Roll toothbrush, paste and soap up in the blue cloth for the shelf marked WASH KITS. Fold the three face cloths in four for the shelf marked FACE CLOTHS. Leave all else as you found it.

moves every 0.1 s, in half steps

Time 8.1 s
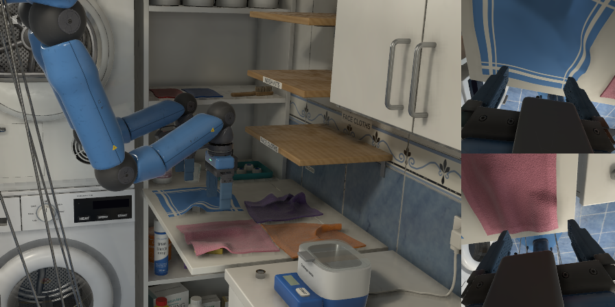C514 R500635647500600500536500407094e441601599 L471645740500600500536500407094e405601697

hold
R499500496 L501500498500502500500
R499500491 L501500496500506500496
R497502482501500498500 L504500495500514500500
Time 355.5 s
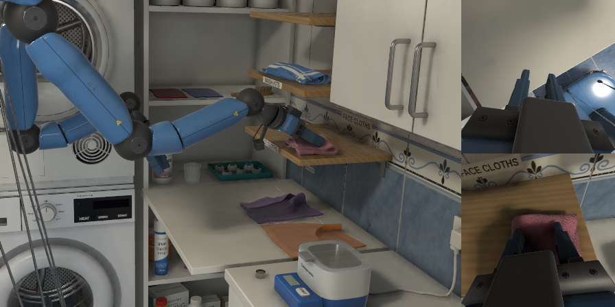C514 R567596671581548534539501408050e448588619 L456637723547588497463516409029e358607695

R525502506501496498500
R523502505500496500500
R522502505500496500500
R516502503
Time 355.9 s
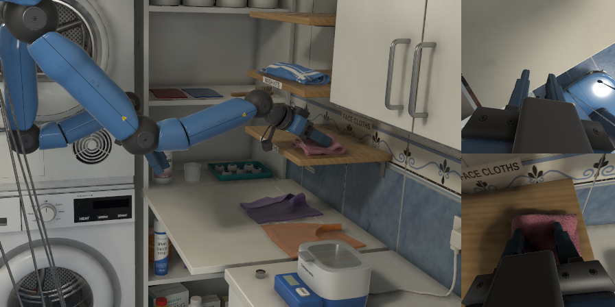C514 R571596672580548536541501409050e452585619 L456637723547588497463516409029e358607695

R510502501498498499500
R506502502
hold
R502504501500500500500
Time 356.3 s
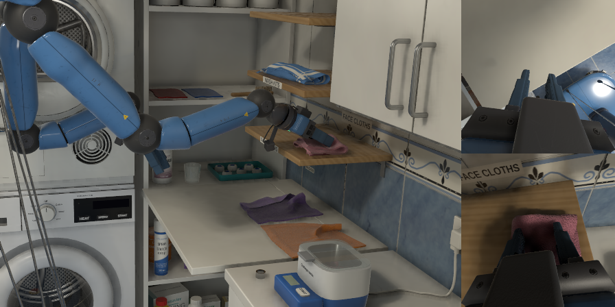C514 R572596672580548537542500409050e454584619 L456637723547588497463516409029e358607695

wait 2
R500502500
hold
R500498500501500498500
R500490500504500495500
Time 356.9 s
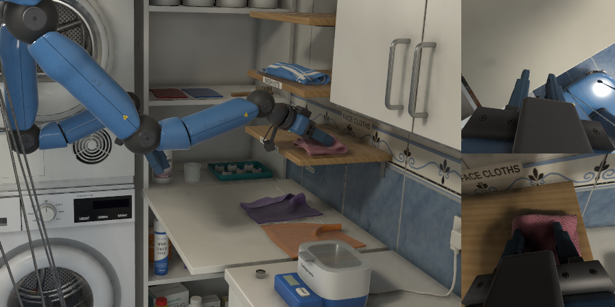C514 R572596672580547537542500409050e453584619 L456637723547588497463516409029e358607695

R499482497505500491500
R495476496506500489500
R485480493503502490500
R474486490502504494500
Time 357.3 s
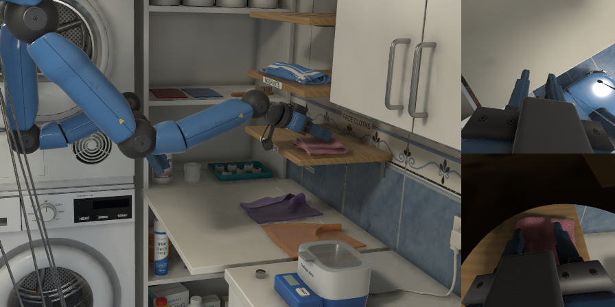C514 R570592671584540538541500409050e450587618 L456637723547588497463516409029e358607695

R466492487501504498500
R461494485501504498500
R455496484501506498500
R453498483
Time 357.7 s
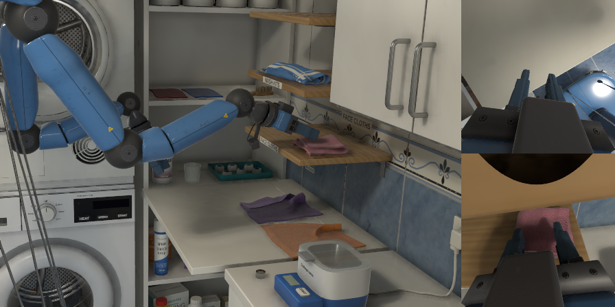C514 R562591668585539535538500408050e443592616 L456637723547588496463516409029e358607695

R455498484500504500500
R457498484500504500500
R459500485500504500500
R461504485499502502500
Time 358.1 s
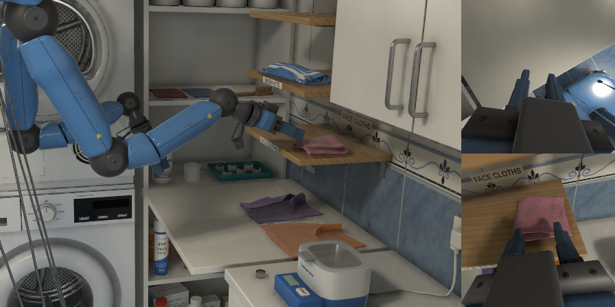C514 R551590664586539532535500406050e435597613 L456637723547588496463516409029e358607695

R462506486499502504497
R462508486499502504500
R461510485499502504500
R461512485499502504500
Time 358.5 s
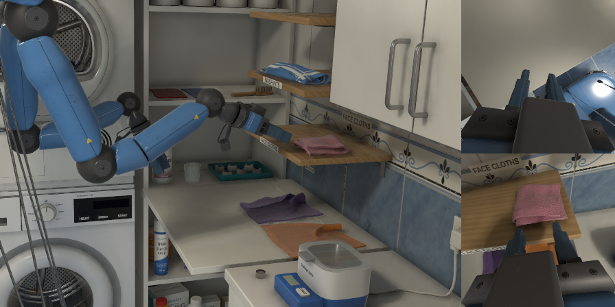C514 R542592661586542531534500406047e428600611 L456637723547588496463516409029e358607695

R462512486499502504500
R466512487499502504500
R472512489499502504500
R480508491
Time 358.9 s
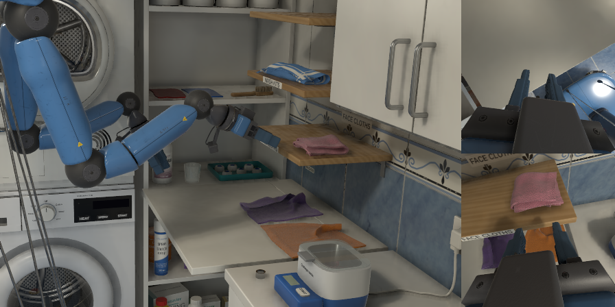C514 R535595659585544529532501405047e422603608 L456637723547588497463516409029e358607695

R489504496
R496502499
hold
hold
R496512499499500504500
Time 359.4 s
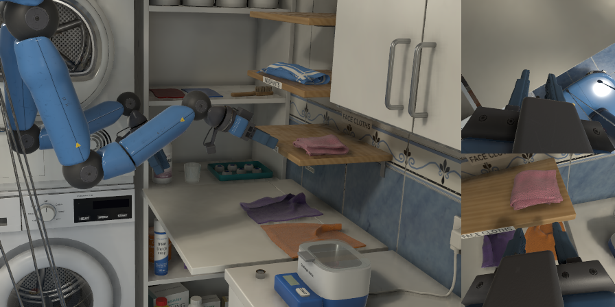C514 R534595658585544529532501405047e421603607 L456637723547588497463516409029e358607695

R490526497498500508503
R489546496495500509500
R487562496494498513506
R489572496495498515500
